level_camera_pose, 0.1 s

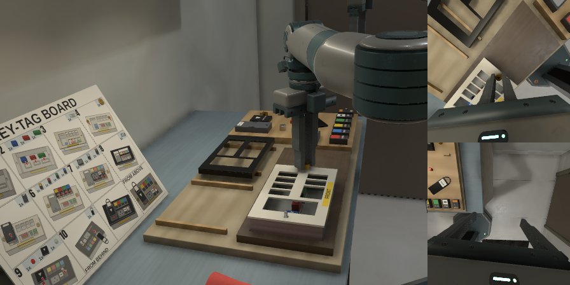R 466 253 1458, 0 100 0, 47 0 88, 128. L 169 384 845, 0 100 1, 87 0 49, 18. Base. Camera 469, -3 36 93, 100 7 0
R616563614500600500547500588128 L542596461500600501587500549018 B500500500

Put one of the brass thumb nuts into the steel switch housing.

R617563614500600500547500588128 L542596461500600501596500529033
